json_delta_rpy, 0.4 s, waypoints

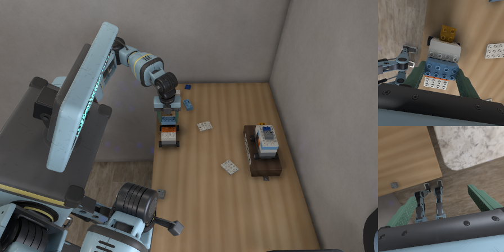R 377 -211 295, 0 0 -100, 0 -100 0, 110. L 357 397 113, -1 0 -100, 100 9 -1, 62. Base. Camera 502 -498 1066, -4 67 -74, 100 6 0

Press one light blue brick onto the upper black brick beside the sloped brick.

{"right": {"position": {"x": 0.0, "y": 0.0, "z": 0.4}}, "left": {"position": {"x": 0.1, "y": 3.3, "z": -15.4}, "rotation": {"roll": 0.0, "pitch": -0.1, "yaw": 0.4}, "grip": 0.48}, "base": {"forward": -0.3, "left": 0.3, "turn_left": 0.0}}
